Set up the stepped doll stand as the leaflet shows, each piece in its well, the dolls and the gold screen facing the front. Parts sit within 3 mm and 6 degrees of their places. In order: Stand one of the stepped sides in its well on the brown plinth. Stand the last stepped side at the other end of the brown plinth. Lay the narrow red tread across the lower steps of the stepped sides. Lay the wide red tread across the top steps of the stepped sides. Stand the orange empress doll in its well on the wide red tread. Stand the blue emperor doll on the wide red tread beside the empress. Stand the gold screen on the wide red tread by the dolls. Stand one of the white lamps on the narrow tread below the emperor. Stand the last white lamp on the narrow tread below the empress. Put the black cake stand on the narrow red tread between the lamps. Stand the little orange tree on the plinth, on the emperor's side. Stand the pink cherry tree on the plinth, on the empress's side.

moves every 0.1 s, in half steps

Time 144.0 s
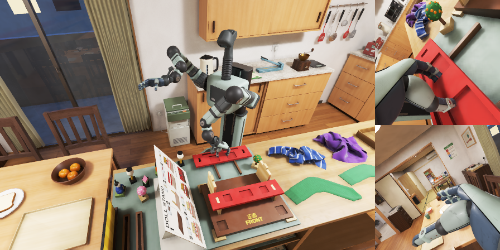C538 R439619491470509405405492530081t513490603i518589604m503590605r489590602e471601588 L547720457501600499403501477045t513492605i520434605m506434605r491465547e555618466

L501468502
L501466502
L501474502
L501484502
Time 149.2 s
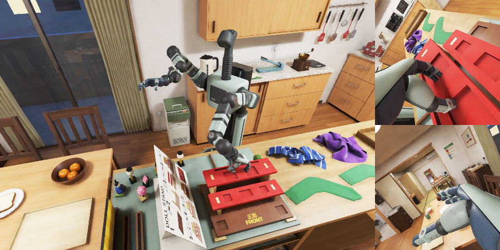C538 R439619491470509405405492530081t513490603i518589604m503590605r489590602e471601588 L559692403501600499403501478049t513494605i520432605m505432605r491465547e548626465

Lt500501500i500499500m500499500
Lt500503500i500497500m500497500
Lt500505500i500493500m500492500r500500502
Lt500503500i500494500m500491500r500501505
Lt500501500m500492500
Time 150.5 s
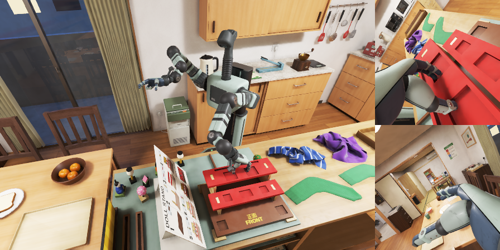C538 R439619491470509405405492530081t513489603i520589604m505590605r491533557e471601588 L559692403501600499402501478058t513496605i520425605m505425605r491466555e548626465

L501496502t500502500i500497500m500498500
L501482502t500504500i500496500m500496500
L502464503
L502448503m500498500
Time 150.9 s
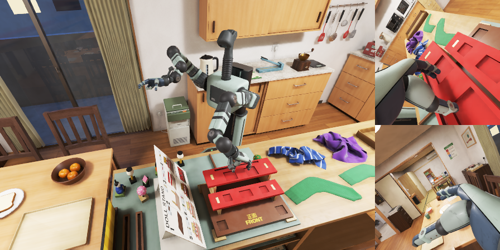C538 R439619491470509405405492530081t513489603i520589604m505590605r491533556e471601588 L559687403501600499402501478065t513499605i520422605m505421605r491466555e547625466

L506440506497500499500
L518434515487502498500
L537436525477502497500
L559446535469502494500
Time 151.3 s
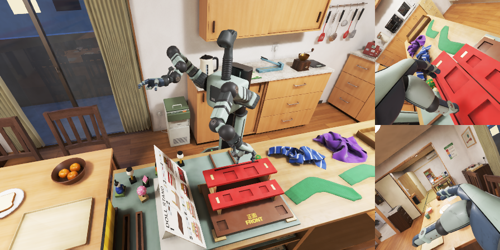C538 R439619491470509405405492530081t513489603i520589604m505590605r491533556e471601588 L564674406503599488402500479066t513500605i520422605m505421605r491466555e550615472

L575462543466502492500
L580474544463502491500e584410547
L578482543463504491500
L578486543464504493500
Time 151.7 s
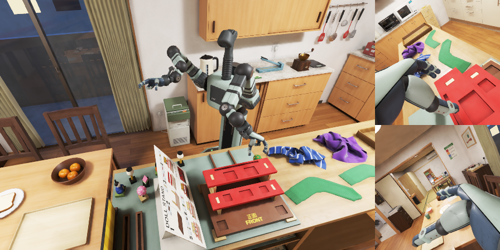C538 R439619491470509405405492530081t513489603i520589604m505590605r491533556e471601588 L580668414508592462402500481066t513500605i520422605m505421605r491466555e567596482

L579490545464504493500
L580494544466502492500
L577496542468502493500
L563500533476502495500
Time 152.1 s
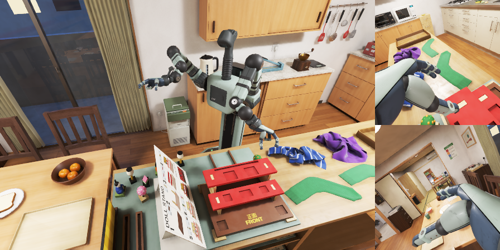C538 R439619491470509405405492530081t513489603i520589604m505590605r491533556e471601588 L596667421510580440401501483066t513500605i520422605m505421605r491466555e581588491

L543502524485500497500
L523502512
L507500505
hold
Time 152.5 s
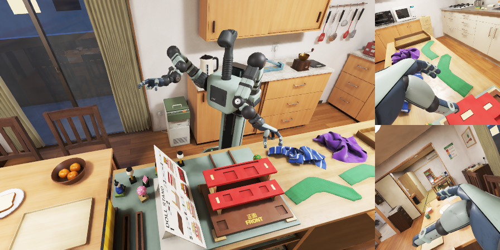C538 R439619491470509405405492530081t513489603i520589604m505590605r491533556e471601588 L600667423511577437401501483066t513500605i520422605m505421605r491466555e584586493

hold
hold
B503496506
B509489517
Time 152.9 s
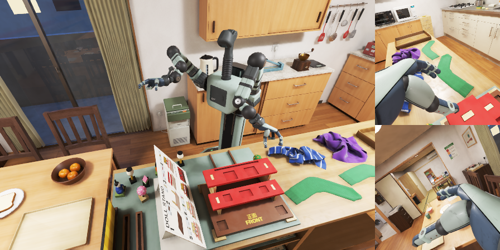C538 R440618490471509405404492528081t513489603i520589604m505590605r491533556e471601588 L601667424512577437402500482066t513500605i520422605m505421605r491466555e584586493

B516481531
B523475543
B529468553
B533463562
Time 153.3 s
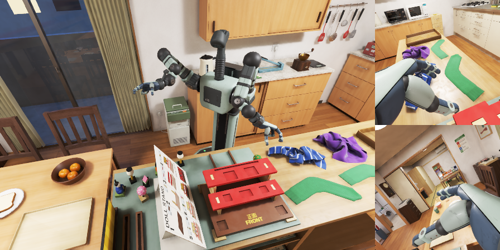C538 R435619474484509402402492516081t513489603i520589604m505590605r491533556e456601577 L604667430520577439405501469066t513500605i520422605m505421605r491466555e579586496

B537459570
B541456576
B543455578
B544454580
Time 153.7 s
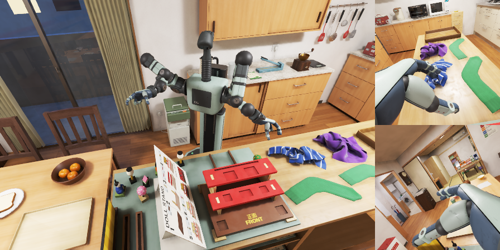C538 R433619448506509401401492494081t513489603i520589604m505590605r491533556e432601553 L608667442533577445414501449066t513500605i520422605m505421605r491466555e569586500

B543455579
B541456576
B538459570
B534463563
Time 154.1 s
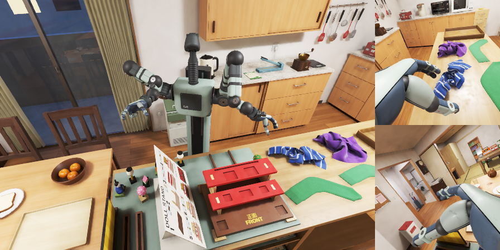C538 R437619421527509404404492472081t513489603i520589604m505590605r491533556e413601524 L609667453544577454427501432066t513500605i520422605m505421605r491466555e559586503

B529468554
B523474543
B516481532
B509489519
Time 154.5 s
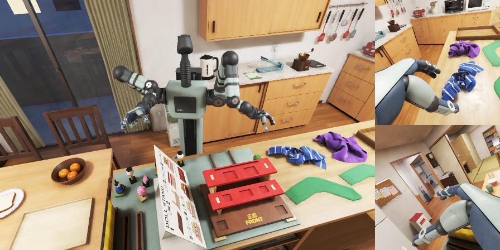C538 R441619407538509408408493461081t513489603i520589604m505590605r491533556e405601504 L608667459549577459435501424066t513500605i520422605m505421605r491466555e552586503

hold
hold
hold
hold
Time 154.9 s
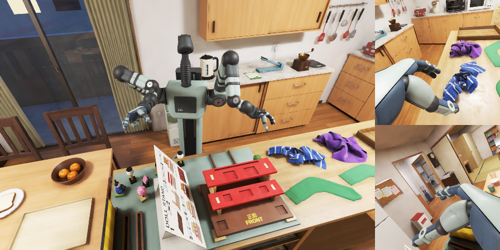C538 R443618408538509408408492461081t513489603i520589604m505590605r491533556e404601503 L609667460549577459436500423066t513500605i520422605m505421605r491466555e552586503

hold
hold
hold
hold
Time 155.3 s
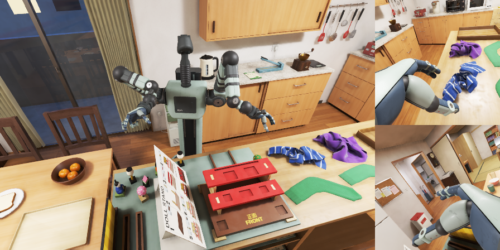C538 R442619407538509408408492461081t513489603i520589604m505590605r491533556e404601502 L609667460549577459436501423066t513500605i520422605m505421605r491466555e552586503

R499508507503494501500t500501500i500497501m500499500
R497522511505488501500t500504501i500493501m500496500
R490538515509480504500t500507501i500493501m500493500
R487548521510472506500t500508501i500495500m500490500
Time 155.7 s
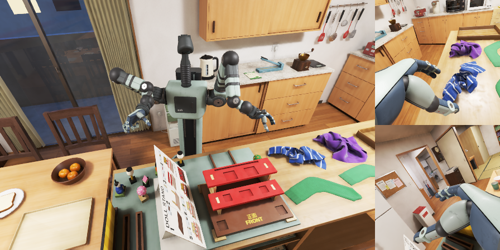C538 R442625410548514413413493451075t513495604i520582606m505584605r491533556e397604505 L609667460549577459436501423066t513500605i520422605m505421605r491466555e552586503

R486552524513466506500t500506500i500496500m500495500
R486552529514464508500t500505500i500496500m500495500
R488548528514464508500t500509501i500495501m500496500r500500499
R487546526512464509500t500501500i501500500m500499500
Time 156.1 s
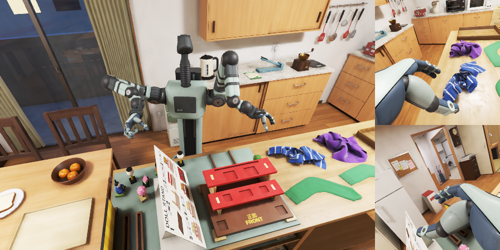C538 R440635415564523427426494433063t513502605i520577606m505578605r491533556e380618513 L608667460549577459436501423066t513500605i520422605m505421605r491466555e552586503

R489544525511464512500i500500499m500499500
R489544525510464513500i500501499
R490542522510464513500t500499500r500500501
R489544520510464513500
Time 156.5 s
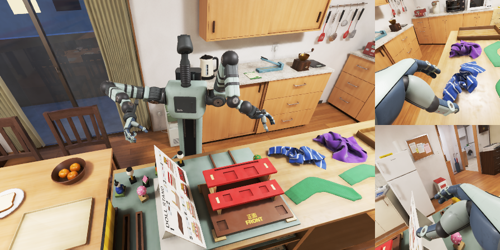C538 R438646420580535451449495414064t513501605i520577605m505577605r491533555e371631521 L608667460549577459436501423066t513500605i520422605m505421605r491466555e552586503

R492544518511464515500
R494544517509464516500
R495546515507466517500
R495546512506466515500
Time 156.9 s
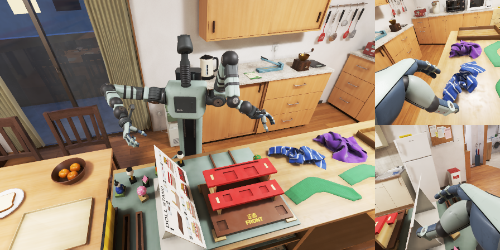C538 R436656424585546474473496404064t513501605i520577605m505577605r491533556e369636523 L608667460549577459436501423066t513500605i520422605m505421605r491466555e552586503

R496546509506464515500
R497546506504464516500
R500548504503466517500
R503548505503466517500
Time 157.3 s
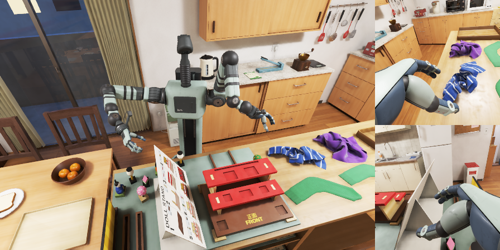C538 R435666426583556497498497400064t513501605i520577605m505577605r491533556e369636520 L608667460549577459436501423066t513500605i520422605m505421605r491466555e552586503

R505548504501466518500
R505550504501466518500
R506550503498466517500
R506550503498466517500
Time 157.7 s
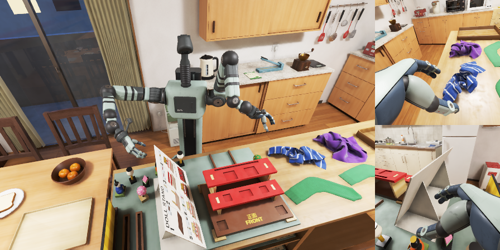C538 R436677427573566517524498403064t513501605i520577605m505577605r491533556e373634512 L608667460549577459436501423066t513500605i520422605m505421605r491466555e552586503

R508552502496466516500
R509554504496466516500
R510556506496466516500
R510558506494466517500
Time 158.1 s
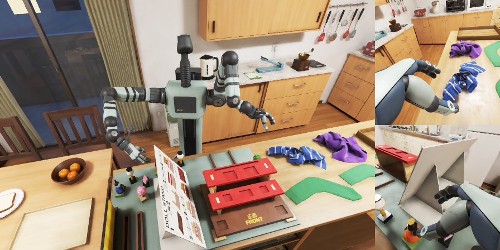C538 R437689428558575531547500412064t513501605i520577605m505577605r491533556e378633503 L608667460549577459436501423066t513500605i520422605m505421605r491466555e552586503

R510558506493468516500
R509554508492470514500e524510461
R508542507494478510500
R506528506495486507500
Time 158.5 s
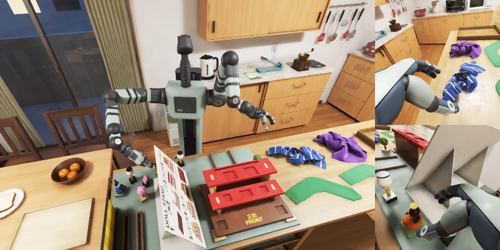C538 R438700429545581537563501422064t513501605i520577605m505577605r491533556e382634495 L609667460549577459436501423066t513500605i520422605m505421605r491466555e552586503

R502514503498492504500
R502504503
hold
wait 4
R502496503
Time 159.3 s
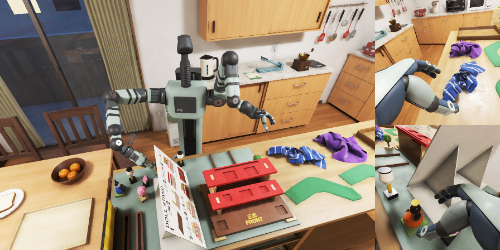C538 R438701430543582538565501424064t513501605i520577605m505577605r491533556e383634494 L609667460549577459436501423066t513500605i520422605m505421605r491466555e552586503

hold
hold
hold
R507510505
R516524507
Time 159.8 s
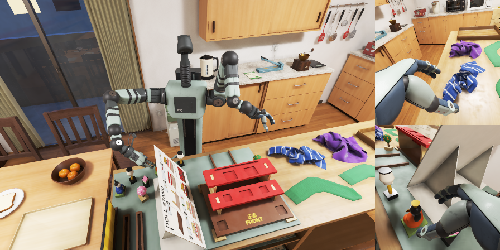C538 R439702430543582538565501424064t513501605i520577605m505577605r491533556e383634494 L609667460549577459436501423066t513500605i520422605m505421605r491466555e552586503

R524538509497498499500
R527544510
R528546512
R526546513
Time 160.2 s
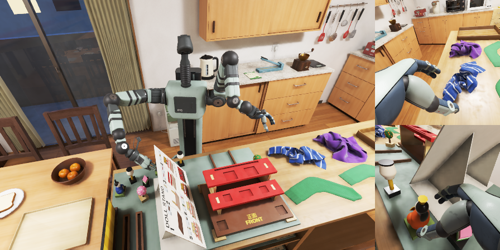C538 R444711432543582538566500424064t513501605i520577605m505577605r491533556e384638491 L609667460549577459436501423066t513500605i520422605m505421605r491466555e552586503

R521542513498498501500
R517536513t500501500i500497500m500498500
R513530511t500504500i500493500m500495500
R510524510t500508500i500490500m500492500
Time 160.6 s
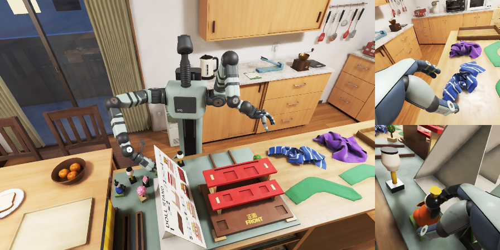C538 R448719434543582537566500425060t513502605i520574605m505575605r491533556e385641489 L609667460549577459436501423066t513500605i520422605m505421605r491466555e552586503

R506514506t500510500i500489500m500490500
R502504503t500511500i500489500m500489500
Rt500510500i500489500m500489500
Rt500498500i500496500m500500499
